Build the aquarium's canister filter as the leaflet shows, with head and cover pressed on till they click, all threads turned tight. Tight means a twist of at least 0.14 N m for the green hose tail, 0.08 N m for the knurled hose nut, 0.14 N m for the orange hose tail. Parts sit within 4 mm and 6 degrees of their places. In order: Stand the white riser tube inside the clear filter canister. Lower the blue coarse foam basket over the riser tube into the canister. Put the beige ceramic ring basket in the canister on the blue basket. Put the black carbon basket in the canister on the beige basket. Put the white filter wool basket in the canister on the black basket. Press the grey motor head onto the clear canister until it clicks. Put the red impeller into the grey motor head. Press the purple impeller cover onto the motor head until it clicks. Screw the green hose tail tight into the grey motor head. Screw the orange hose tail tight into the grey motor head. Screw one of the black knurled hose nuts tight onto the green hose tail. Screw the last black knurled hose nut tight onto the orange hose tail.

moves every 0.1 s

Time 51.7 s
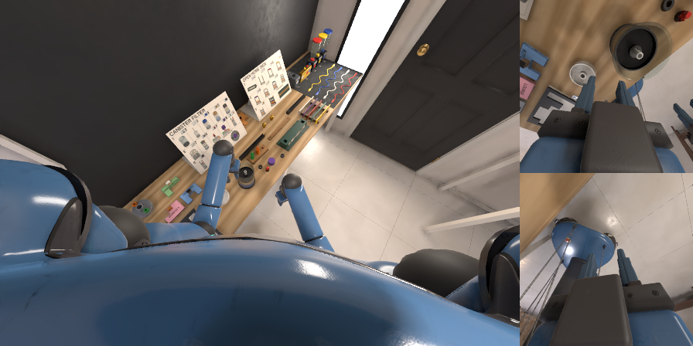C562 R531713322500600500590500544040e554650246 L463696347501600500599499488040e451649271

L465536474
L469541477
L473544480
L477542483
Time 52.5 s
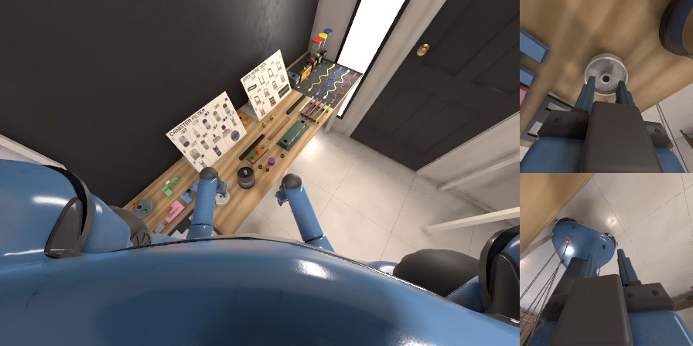C562 R531713322500600500590500544040e554650245 L445723334500600500599500488040e448650256

L500500500
hold
L500501500
L500508500
L500516500
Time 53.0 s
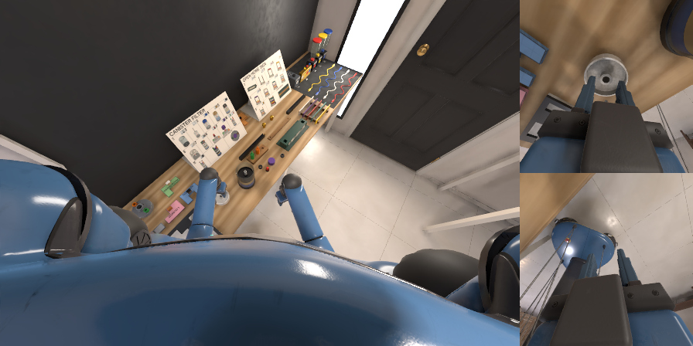C562 R530713322500600500590500544040e554650245 L445724334500600500599500488040e448650256

L500518500
L500516500
L500509500
hold
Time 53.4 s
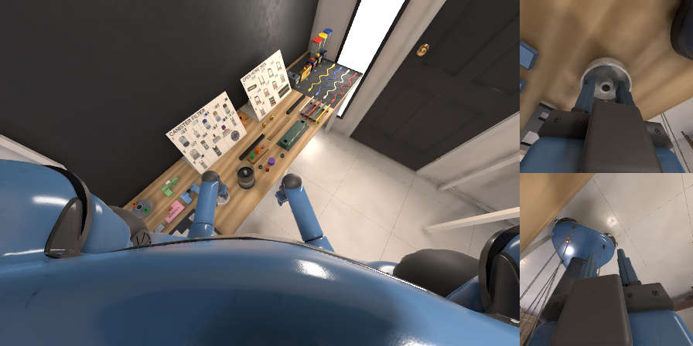C562 R530713322500600500590500544040e554650245 L445731334500600500599500488040e448650257

hold
L500500500500501500483
hold
hold
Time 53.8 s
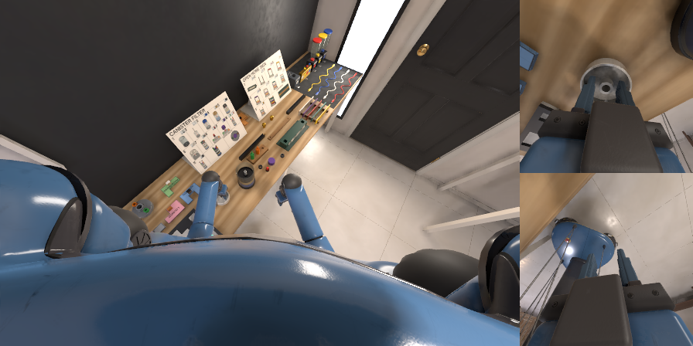C562 R530713322500600500590500544040e554650245 L445731334500600500599500487040e448650258

hold
hold
hold
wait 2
L501490500
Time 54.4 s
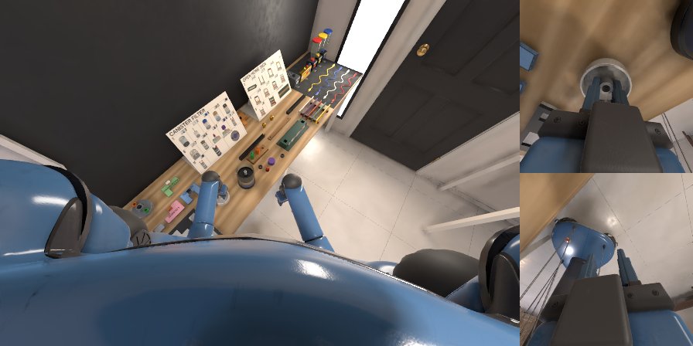C562 R530713322500600500590500544040e554650245 L445731334500600500599500487024e448650258

L502478501
L504464503
L506453505
L510448508
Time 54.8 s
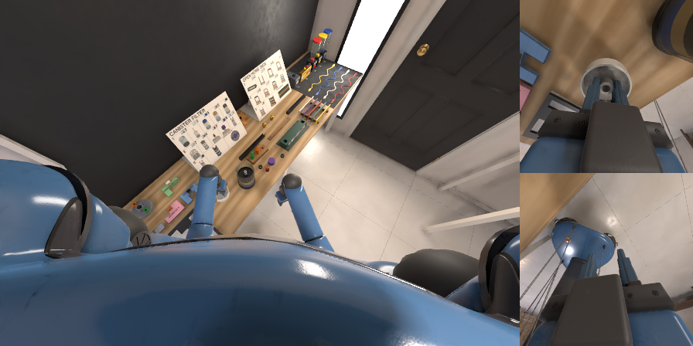C562 R531713322500600500590500544040e554650245 L447716336500600500599500487024e448650256

L515447512
L522450517
L528456522
L535469527
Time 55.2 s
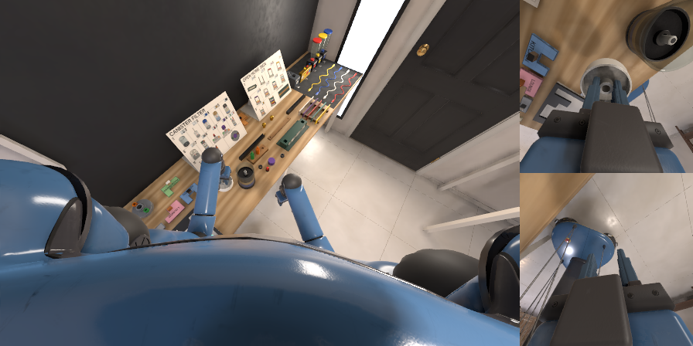C562 R531713322500600500590500544040e554650246 L456694343500600500599500487024e449650264

L541481531
L544494532500500500500
L541503530
L532507523
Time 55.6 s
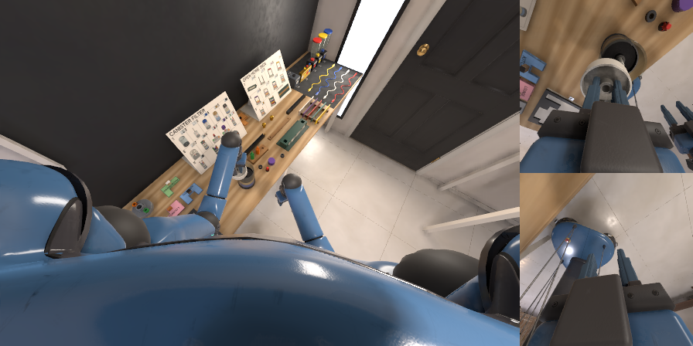C562 R530713322500600500590500544040e554650245 L474691356499600500599500487024e454646280

L521506515
L510504507
hold
hold
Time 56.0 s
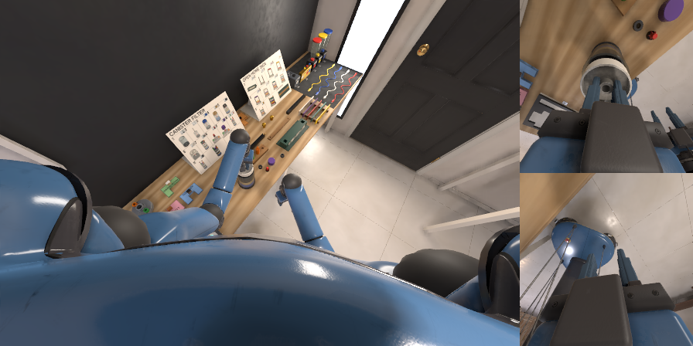C562 R530713322500600500590500544040e554650245 L480693360500600500599500487024e457645285

L500499500
L500501500
L500507500
L500515500
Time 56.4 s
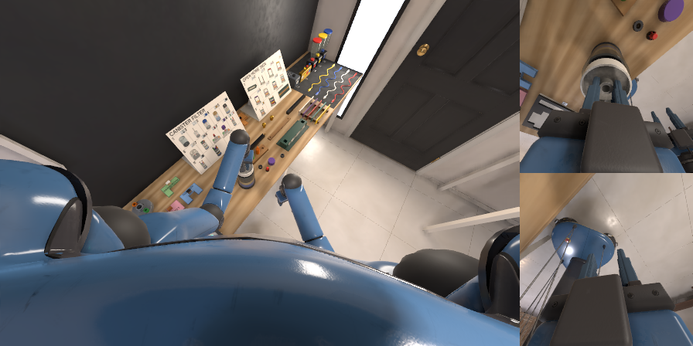C562 R530713322500600500590500544040e554650245 L480694360500600500599500487024e457645284

L500519500
L500520500
L500519500
L500516500
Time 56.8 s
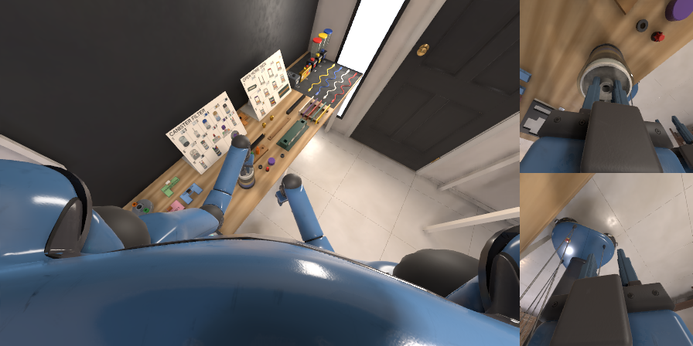C562 R531713322500600500590500544040e554650245 L480703361500600500599500487024e457645284

L500509500
L500503500
hold
hold
L500499500500500500509
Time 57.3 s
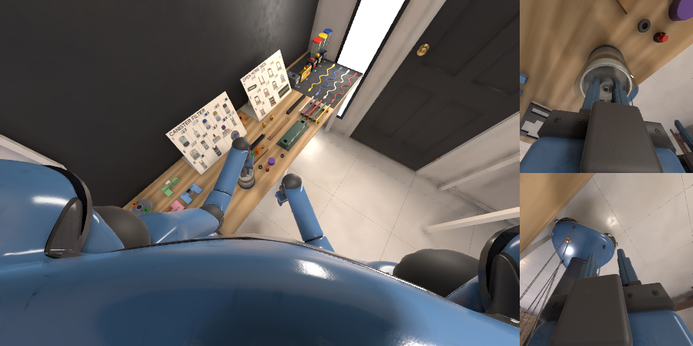C562 R530713322500600500590500544040e554650245 L480705361500600500599500487024e457645284

hold
hold
hold
L500498500
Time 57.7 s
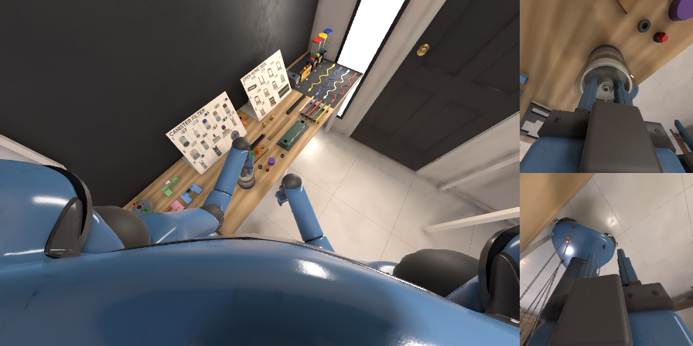C562 R530713322500600500590500544040e554650245 L480705361500600500599500487033e457645284

L500489500
L499479499500499500526
L494472498500498500500
L487469495500496500500
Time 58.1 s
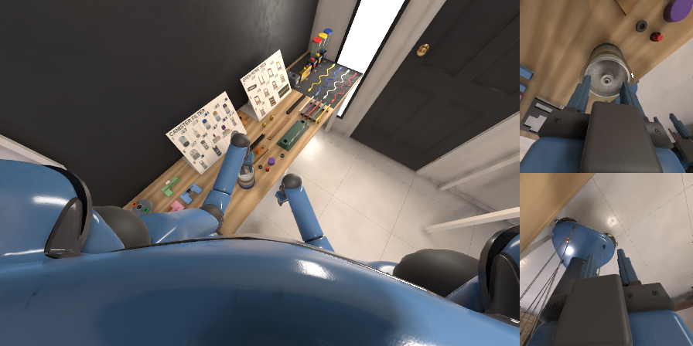C562 R530713322500600500590500544040e554650245 L479699360500600500599500488055e456645284

L472474490500493500500
L456483486500491500500
L447492483499490500500
L444499481499490500500
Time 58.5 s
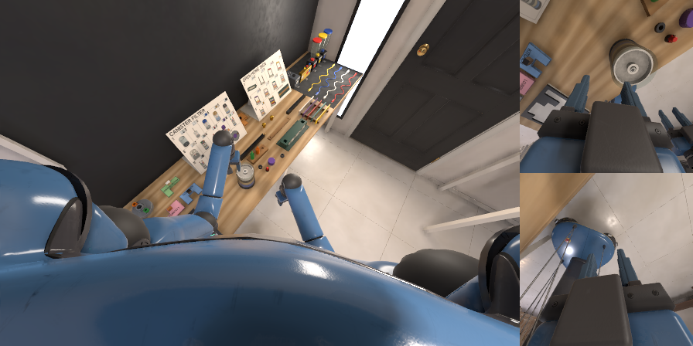C562 R530713322500600500590500544040e554650245 L465689356500600501600500499059e451647277

L443503481500490501500
L443506481500490501500
L443508482500489501500
L443509482500489501500
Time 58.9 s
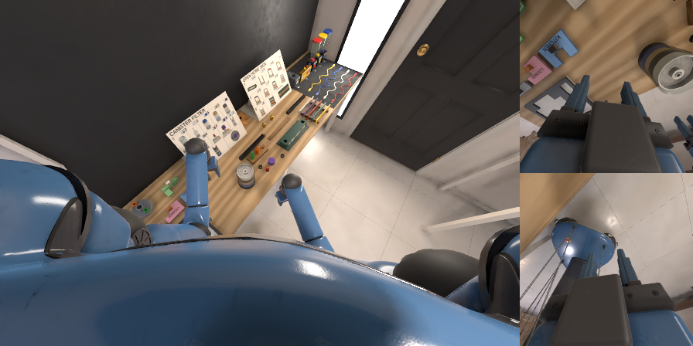C562 R531713322500600500590500544040e554650245 L440690348500600501599499514059e446649269

L443511482499490500500
L443512482499490500500
L444513482500490501500
L444514482500490501500
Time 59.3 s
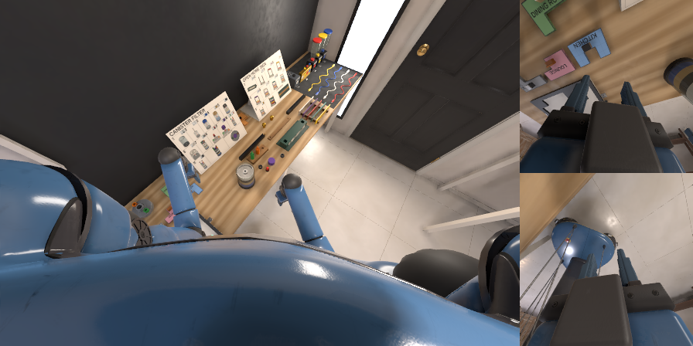C562 R531713322500600500590500544040e554650245 L416695340501600500595499530059e443649266

L444515482500489501500
L443515482500489501500
L444515482500490501500
L444515483500490501500
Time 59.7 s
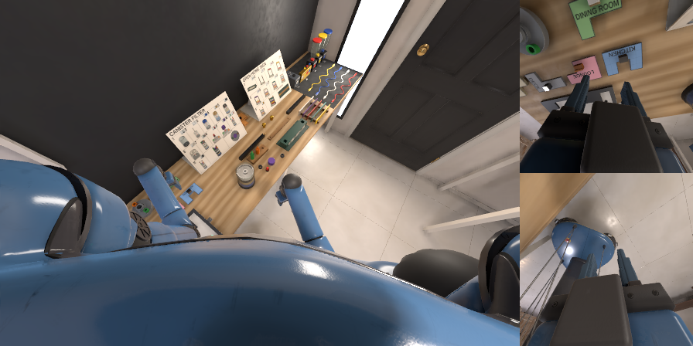C562 R530713322500600500590500544040e554650245 L388702331501600501589499546059e437648268

L443516483499490501500
L443517483499490501500
L444517483500489501500
L445518483500490501500
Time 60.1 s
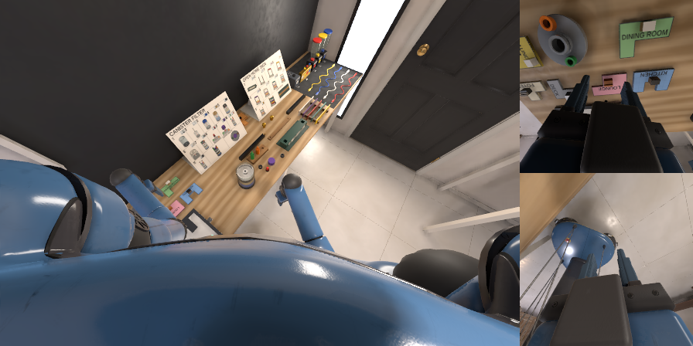C562 R530713322500600500590500544040e554650245 L367708324501600500582500558059e426645273

L446518484500490501500
L450517486500490501500
L461514489500493501500
L473510493500495501500
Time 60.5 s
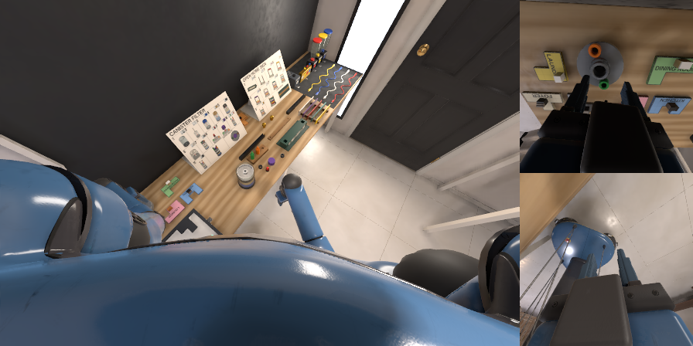C562 R531713322500600500590500544040e554650245 L344717317500600500572500570059e410639277

L487505496
L496501499
L500500500500500500500
hold
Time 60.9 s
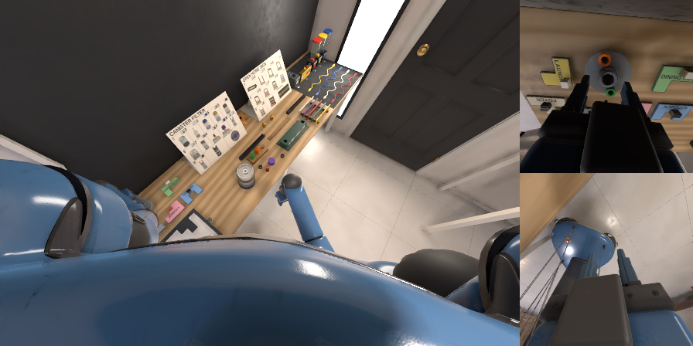C562 R530713322500600500590500544040e554650245 L340718316500600500570500571059e407637278

hold
hold
hold
L500500500
L500500501
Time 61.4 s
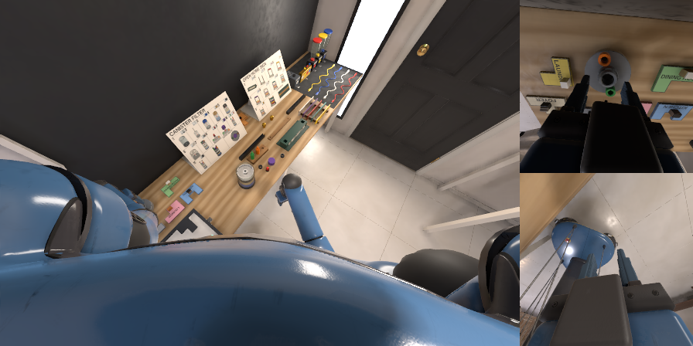C562 R531713322500600500590500544040e554650245 L340718316500600500570500571059e407637278

hold
L500500500
hold
hold
L501509501
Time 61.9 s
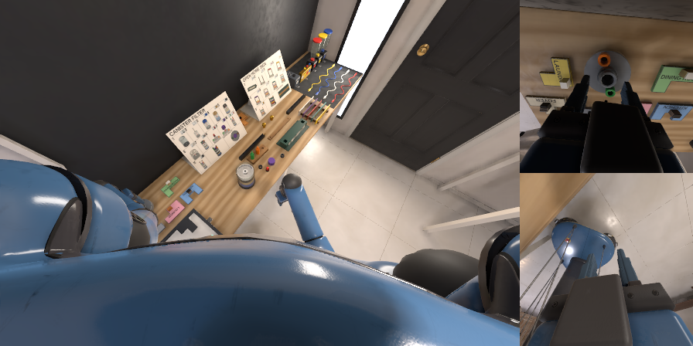C562 R531713322500600500590500544040e554650245 L340719316500600500570500571059e406637278

L501519502
L500521502
L500518501
L500510500
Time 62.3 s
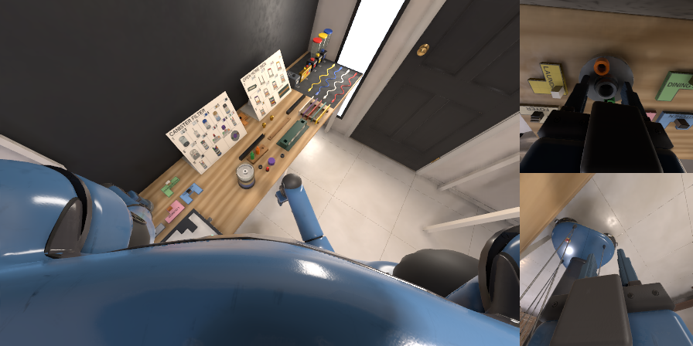C562 R531713322500600500590500544040e554650245 L340727317500600500570500571059e403634281

hold
hold
L501500500500500500460
L501500500500500500460
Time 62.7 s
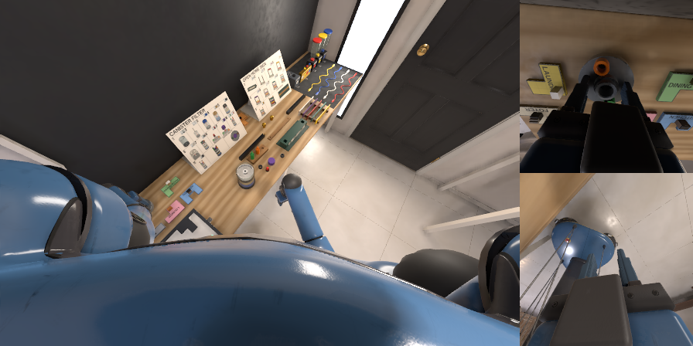C562 R530713322500600500590500544040e554650246 L340727317500600500570500571059e402633281

L500500500500500500460
hold
L500499500500500500460
L500499500500500500490
L500499500500500500490
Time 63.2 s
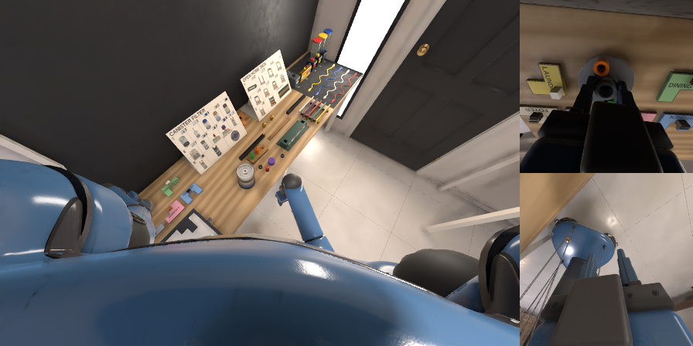C562 R531713322500600500590500544040e554650245 L340727317500600500570500571043e402633281

L500499500500500500490
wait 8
L500487500500503500500
L503475501500507500500
L512465503500511500500
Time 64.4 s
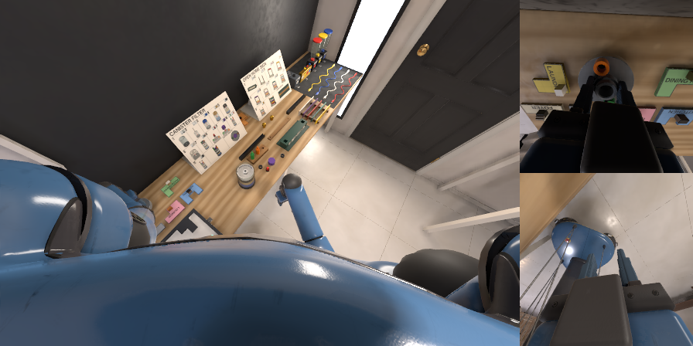C562 R531713322500600500590500544040e554650245 L341722317500600500574500568043e406636279

L522458505500515500500
L534458509500518500500
L545464513500520500500
L552471515500520500500
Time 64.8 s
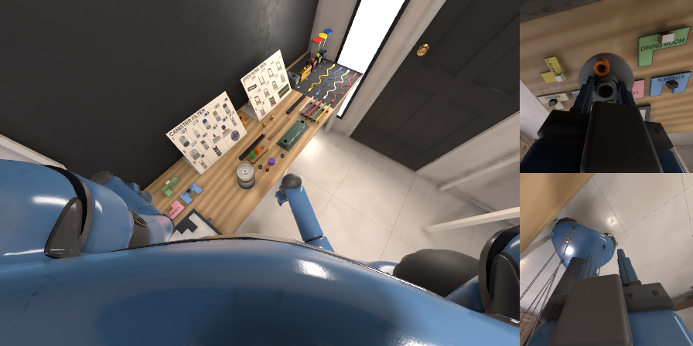C562 R531713322500600500590500544040e554650246 L354705321500600500589500547043e420643275

L556477517500520500500
L558481518500521499500
L558483518500521499500
L559485519500521499500
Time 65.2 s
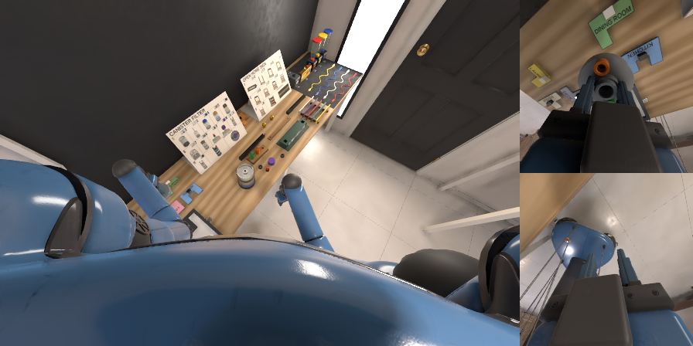C562 R531713322500600500590500544040e554650245 L379696329500600500598500517043e433647270

L559487520500521500500
L559487520500521500500
L559488520500520499500
L560489520500520499500
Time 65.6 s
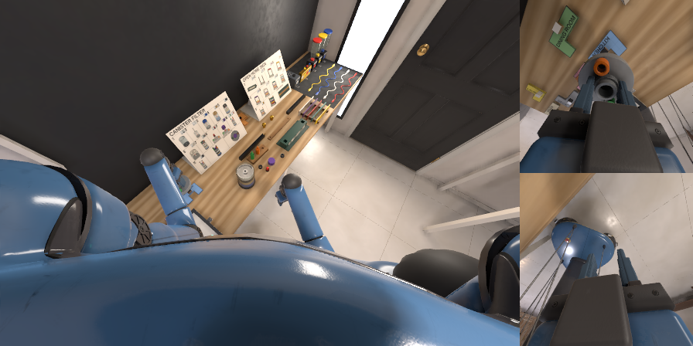C562 R530713322500600500590500544040e554650245 L405690337499600500599501486043e441649268

L560490520500521499500
L560491520500521499500
L560493520500521500500
L561494520500520500500
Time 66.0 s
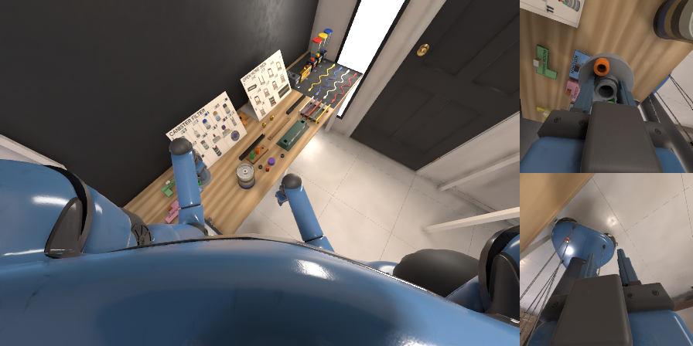C562 R531713322500600500590500544040e554650245 L431687346499600500590501456043e445649270

L561496520500520499500
L561498519500521499500
L561500518500521499500
L560503518500520499500
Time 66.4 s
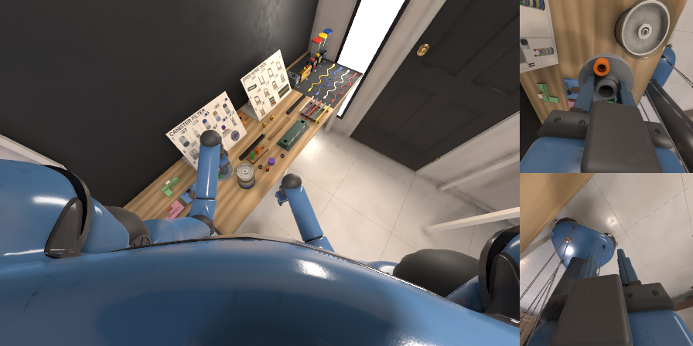C562 R531713322500600500590500544040e554650245 L457686354500600500572500431043e450647277

L559506517500520500500
L549506513500516500500
L536505509501511499500
L520503505501506499500
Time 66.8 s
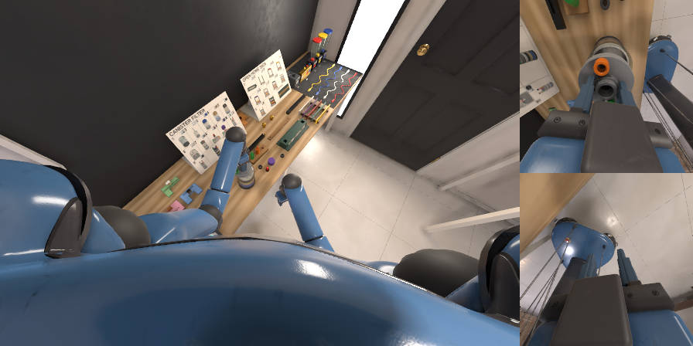C562 R530713322500600500590500544040e553650245 L477689359500600500554500416043e456645284

L508501502
hold
hold
hold
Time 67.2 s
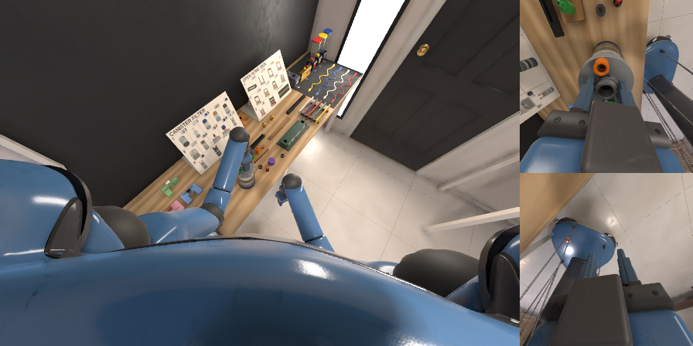C562 R531713322500600500590500544040e554650245 L480689360500600500552500415043e457645285

hold
hold
hold
hold
L500506499
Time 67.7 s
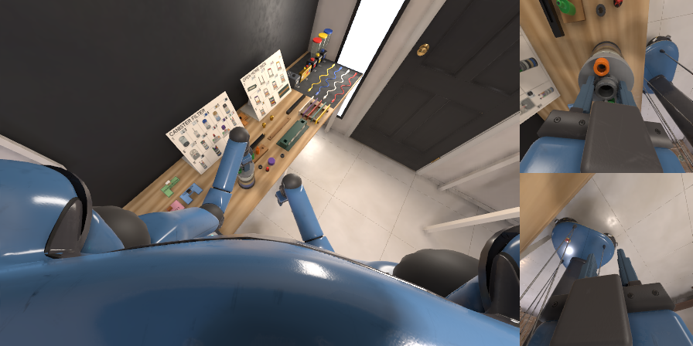C562 R530713322500600500590500544040e554650245 L480689360500600500552500415043e457645285

L500512500
L500513500
L500512500
L500512499
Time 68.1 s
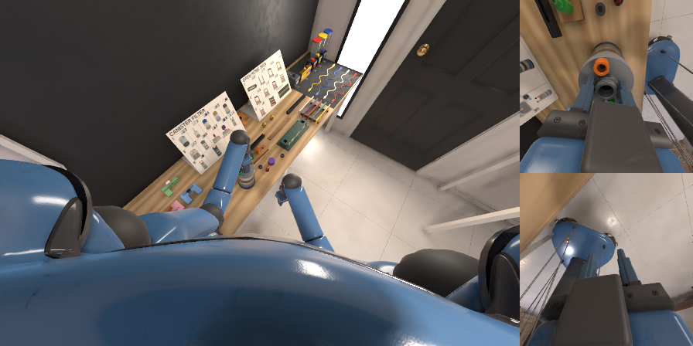C562 R530713322500600500590500544040e554650246 L480694361500600500552500415043e457645285

L500516499
L500517499
L500515499
L500511499
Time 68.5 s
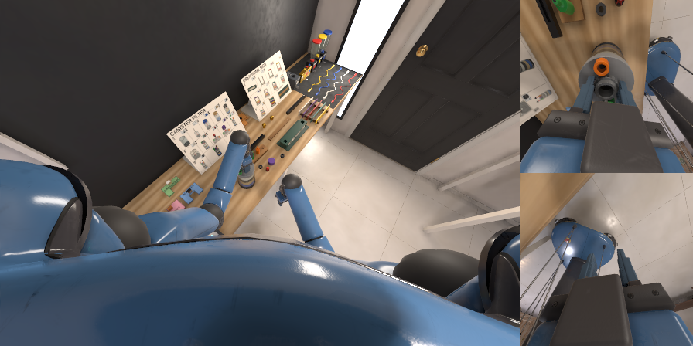C562 R531713323500600500590500544040e554650247 L480694362500600501553501415043e457645286

L500506499499501500500
L500501499
L500497499
L501496499
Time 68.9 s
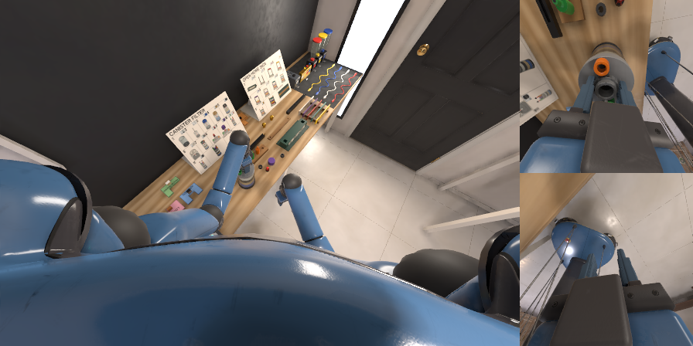C562 R530713322500600500590500544040e554650245 L480694360500600501552501415042e457645284

L501496499
hold
hold
hold
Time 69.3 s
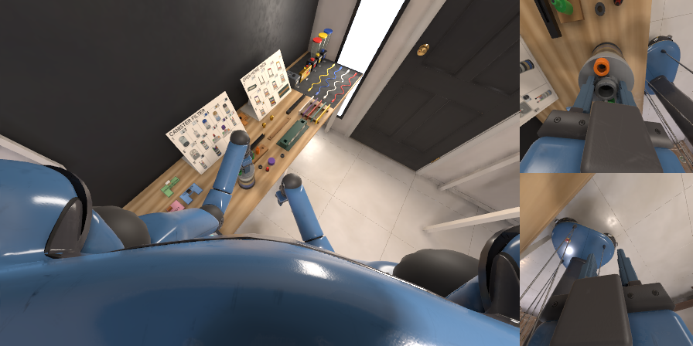C562 R530712322500600500590500544040e554650245 L480694360500600500552500415042e457645284

hold
hold
L500498500
L500500500500500500513
hold
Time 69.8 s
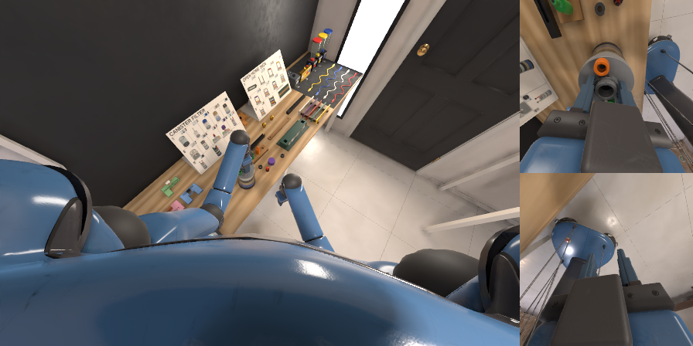C562 R531713322500600500590500544040e554650245 L480694360500600500552500415042e457645284

hold
hold
hold
hold
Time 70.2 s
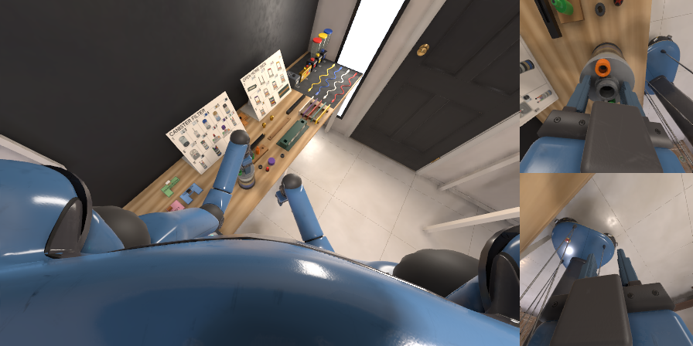C562 R530713322500600500590500544040e554650245 L480694360500600500552500415055e457645284

R498500501500499500490 L500499499
R491501506500492500500 L500490499
R481503513500483500500 L499480499
R469506522500471500500 L496475498
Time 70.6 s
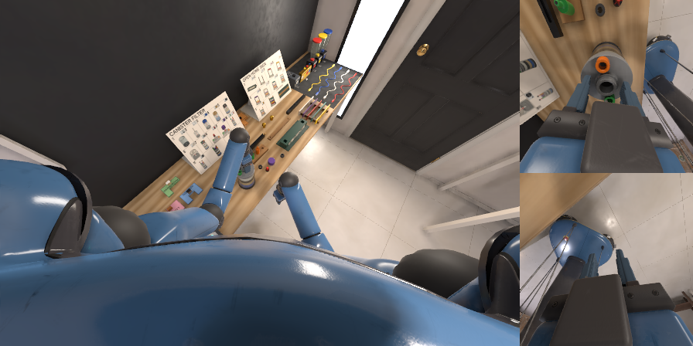C562 R528713324500600500586500551035e552650250 L480691360500600500552500415055e457644285

R461507528500464500500 L490475495
R465506525500469500500 L476483486
R475504517500478501500 L462493477
R488501508501488501500 L454502471
